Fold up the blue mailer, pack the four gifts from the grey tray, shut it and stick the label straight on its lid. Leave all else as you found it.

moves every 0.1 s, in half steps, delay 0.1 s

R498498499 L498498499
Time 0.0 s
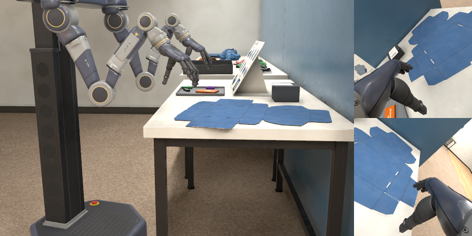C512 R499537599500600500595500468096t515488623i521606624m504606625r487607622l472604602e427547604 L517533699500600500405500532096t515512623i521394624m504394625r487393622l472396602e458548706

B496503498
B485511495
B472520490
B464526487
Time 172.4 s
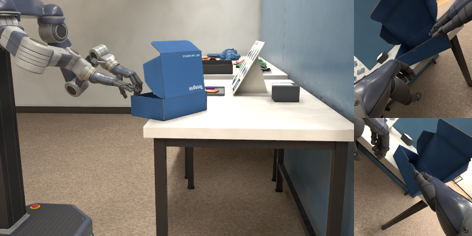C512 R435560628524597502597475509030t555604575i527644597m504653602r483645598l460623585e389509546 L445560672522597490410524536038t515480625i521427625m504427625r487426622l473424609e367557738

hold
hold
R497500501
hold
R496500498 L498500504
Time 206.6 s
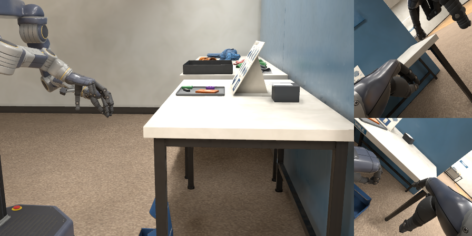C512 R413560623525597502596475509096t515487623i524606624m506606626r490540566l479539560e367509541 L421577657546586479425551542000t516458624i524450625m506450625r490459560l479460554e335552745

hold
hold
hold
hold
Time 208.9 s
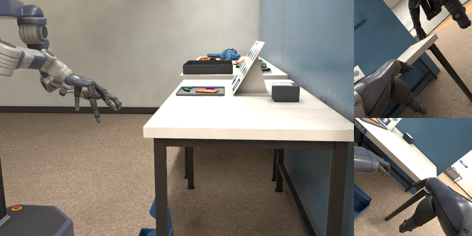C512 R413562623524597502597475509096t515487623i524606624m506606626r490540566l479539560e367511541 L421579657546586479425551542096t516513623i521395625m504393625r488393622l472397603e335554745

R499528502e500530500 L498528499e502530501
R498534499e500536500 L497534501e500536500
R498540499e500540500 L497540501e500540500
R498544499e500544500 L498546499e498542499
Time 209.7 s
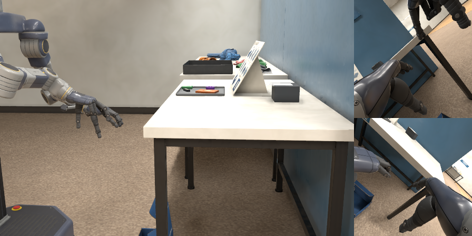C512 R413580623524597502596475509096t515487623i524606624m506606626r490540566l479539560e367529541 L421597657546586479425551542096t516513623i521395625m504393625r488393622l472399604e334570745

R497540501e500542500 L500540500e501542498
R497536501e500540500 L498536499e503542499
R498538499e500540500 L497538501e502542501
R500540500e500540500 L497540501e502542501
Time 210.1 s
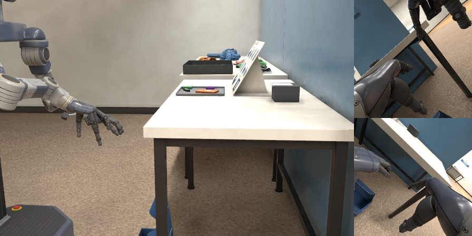C512 R413589623524597502596475509096t515487623i524606624m506606626r490540566l479539560e367538541 L421606657546586479425551542096t516513623i521395625m504393625r488393622l472399604e334579745

R499542502e500542500 L500542500e500542500
R497540501e500540500 L500540500e501540498
R498538499e500540500 L497538501e500540500
R498540499e500542500 L497540501e500542500
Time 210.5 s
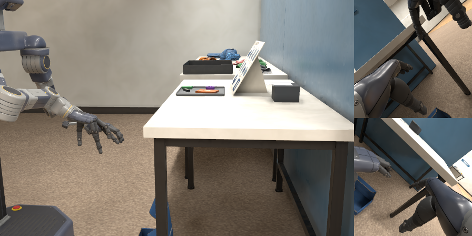C512 R413598623524597502596475509096t515487623i524606624m506606626r490540566l479539560e367547541 L421615657546586479425551542096t516513623i521395625m504393625r488393622l472399604e334588745

R498540499e500542500 L500540500e502542501
R499540502e500540500 L500540500e503542499
R499542502e500542500 L497542501e500542500
R498542499e500542500 L497542501e500542500
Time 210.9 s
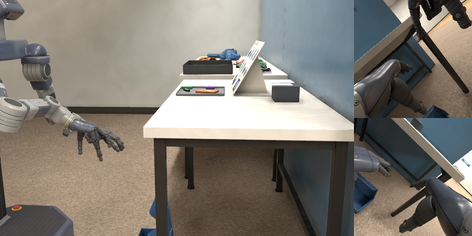C512 R413607624524597503596475509096t515487623i524606624m506606626r490540566l479539560e367556541 L421624657546586479425551542096t516513623i521395625m504393625r488393622l472399604e334598745

R498538499e500540500 L500540500e503542499
R499540502e500542500 L500540500e501542498
R499542502e500542500 L498542499e500542500
R498540499e500540500 L498540499e500542500
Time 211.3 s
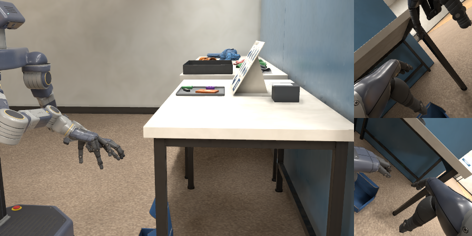C512 R413616624524597503596475509096t515487623i524606624m506606626r490540566l479539560e367565541 L421634657546586479425551542096t516513623i521395625m504393625r488393622l472399604e334607745

R498538499e500538500 L497538501e502540501
R500540500e500542500 L499540502e500540500
R499540502e500542500 L500540500e500542500
R497540501e500542500 L498540499e501542498
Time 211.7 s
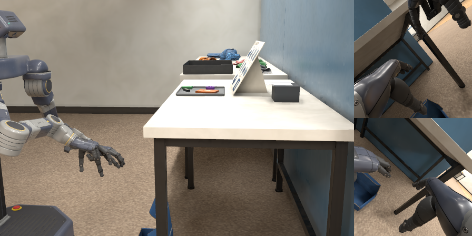C512 R413625623524597502596475509096t515487623i524606624m506606626r490540566l479539560e367574541 L421643657546586479425551542096t516513623i521395625m504393625r488393622l472399604e334616745

R498538499e500540500 L498538499e502540501
R498540499e500540500 L499538502e500540500
R500540500e500540500 L499540502e500542500
R500540500e500542500 L498540499e500542500
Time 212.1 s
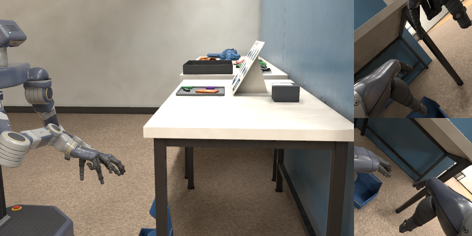C512 R413634623524597502597475509096t515487623i524606624m506606626r490540566l479539560e367583541 L421651657546586479425551542096t516513623i521395625m504393625r488393622l472399604e334625745

R500538500e500540500 L498540499e503542499
R497540501e500542500 L500540500e500542500
R497540501e500542500 L500540500e500542500
R499540502e500540500 L500540500e500540500
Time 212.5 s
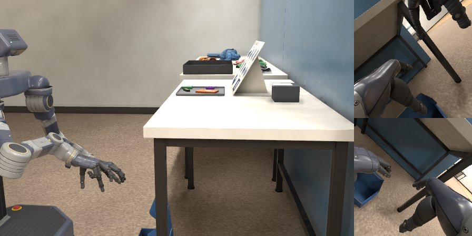C512 R413643623524597502596475509096t515487623i524606624m506606626r490540566l479539560e367592541 L421660657546586479425551542096t516513623i521395625m504393625r488393622l472399604e334634745

R500538500e500538500 L497538501e502538501
R498540499e500540500 L497538501e500540500
R498540499e500542500 L500540500e500542500
R500538500e500540500 L500540500e503542499
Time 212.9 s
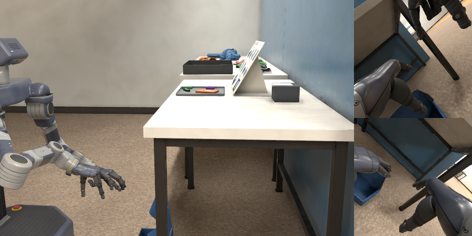C512 R413652623524597502596475509096t515487623i524606624m506606626r490540566l479539560e367601541 L421669657546586479425551542096t516513623i521395625m504393625r488393622l472399604e334642745

R500534500e502538501 L498534499e504540502
R499528502e503534499 L498526499e505540503
R497520501e503524499 L500520500e504530502
R498514499e500516500 L500516500e500518500
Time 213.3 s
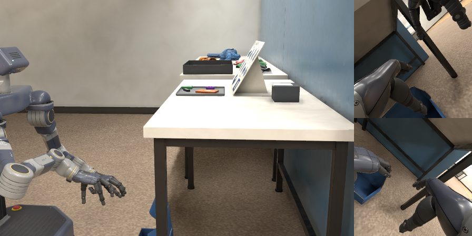C512 R413658623524597503597476509096t515487623i524606624m506606626r490540566l479539560e367608541 L421676657546586479425551542096t516513623i521395625m504393625r488393622l472399604e335651745

R500508500 Le500506500
hold
L499502502
hold
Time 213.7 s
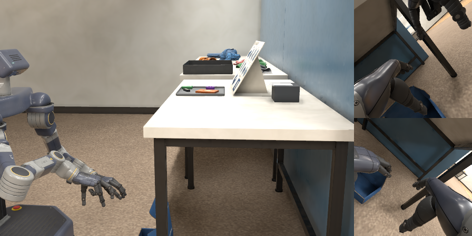C512 R413659623524597502596475509096t515487623i524606624m506606626r490540566l479539560e367609541 L421677657546586479425551542096t516513623i521395625m504393625r488393622l472399604e335651745

hold
L498500499
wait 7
L510522519505494507500t500497501i500502501m500501500r500503500l500498499
L521544538510486514500t500490503i500505502m500503501r500505500l499500500
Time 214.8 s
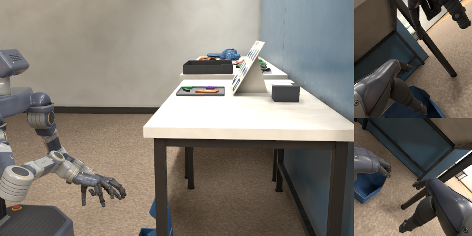C512 R413660623524597502596475509096t515487623i524606624m506606626r490540566l479539560e367609541 L421677658546586479424550542096t516513623i521395625m504393625r488393622l472399604e335651746

L524552544511484517500t500498501i500502501m500501500
L523552543512484515500t500488503i500506502m500505501r500505500l500503501
L524552544514484516500t499499500i500499500m500502500r500503500l501500500
L524552544513484518500t499497500i500502500m500504500r500505500l500503502
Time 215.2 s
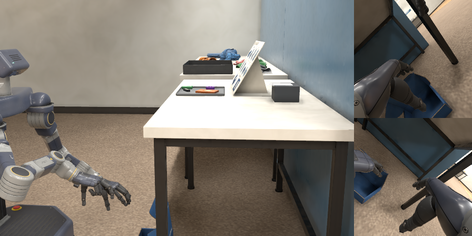C512 R413660623524597502596475509096t515487623i524606624m506606626r490540566l479539560e367609541 L426689668536593492414536536091t516504625i521401626m504397626r488399622l472400605e338652744

L524552544513484518500i500500499m500503499
L524552544512482515500t500499499i500504499m500507499r500505500l500501501
L524554544512482515500t500498499i500503498m500504499l500503501
L524554544512484515500t500497499i500504498m500505500r500505500l501504502
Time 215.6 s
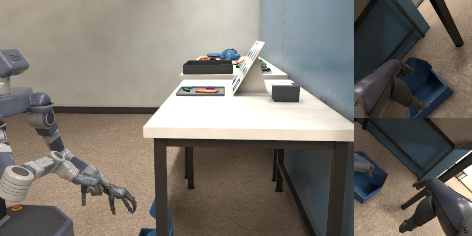C512 R413660623524597502596475509096t515487623i524606624m506606626r490540566l479539560e367609541 L431701678523597505406521527084t515503625i521405627m504403625r488405622l472402606e342653741

L524552544514484516500t500496500i500501499m500505500l500504502
L525552542512484515500t500495500i500501500m500503500r500505500l500504501
L524554537510486514500t501483501i500508501m500506500l500503501
L521554533510488512500t500495500i500505500m500505500r500505500l500504501
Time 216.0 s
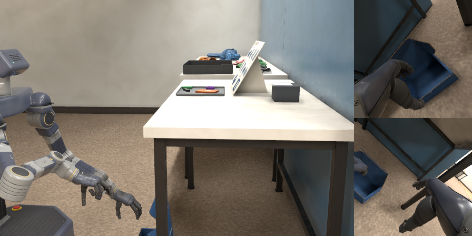C512 R413660623524597502596475509096t515487623i524606624m506606626r490540566l479539560e367609541 L436713688510598516402507517075t515498624i521408625m504407625r488410622l473409608e348655737

L517554524507492508500t500497500i500504500m500505500
L513554514504496505500t500500499i500503499m500505500r500505500l500505501
L510554507502498501500t500498500i500504500m500505500
L508554502500498500500t500494500m500502500r500505500l500504500e517502484
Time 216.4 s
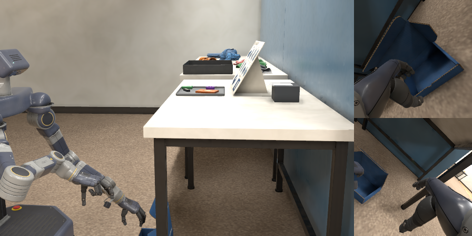C512 R413660623524597502596475509096t515487623i524606624m506606626r490540566l479539560e367609541 L439725693502598521401500512062t515491624i521415625m504414625r488415622l472413609e352656733

L507556499t501482499i500509500m500505500l500503500e520502483
L507552499t500498500i500501500m500501500e518502482
L503532499t500487498i500508499m500506499
Lt499507500i500499500m500502500
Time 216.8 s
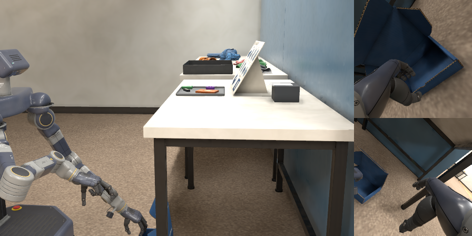C512 R413660623524597502597475509096t515487623i524606624m506606626r490540566l479539560e367609541 L441737693502598521401499511047t516481624i521420625m504418625r488419622l472417609e356656730

Li500499500
hold
hold
hold
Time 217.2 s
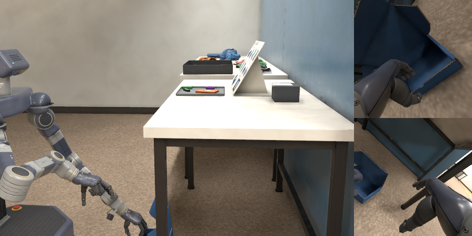C512 R413660623524597502596475509096t515487623i524606624m506606626r490540566l479539560e367609541 L441737693502598520401500511051t515486624i521420625m504420625r488419622l472417609e356656730

L502498501
hold
hold
L500498500
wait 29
L501516498t500498500i500503500m500503500r500503500l500503500
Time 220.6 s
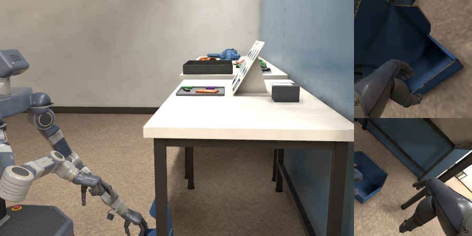C512 R413660623524597502596475509096t515487623i524606624m506606626r490540566l479539560e367609541 L441737693502598520401500511051t515486624i521420625m504420625r488419622l472417609e356656730

L504532497t501493500m500501500r500506500l500506500
L505540496t500497500i500503500m500503500r500503500l500502500
L505538496t500494500i500503500r500506500l500505500
L504536497t501484497i500510499m500506499l500505500
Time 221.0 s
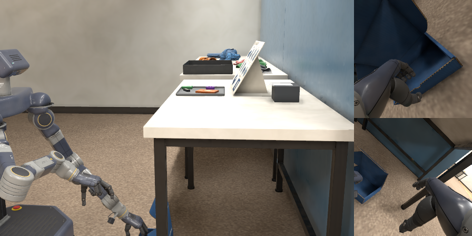C512 R413660623524597502597475509096t515487623i524606624m506606626r490540566l479539560e367609541 L442744692502598521401500511045t515482624i521423625m504422625r488423622l472421609e360656726

L502532501t500497500i500505500m500504500r500505500l500504500
L500530500t500498500i500505500m500504500r500505500l500504500
L498532499t499502502i500503501m500504501r500505500l500504500
L500532500i500504500r500505500l500504500
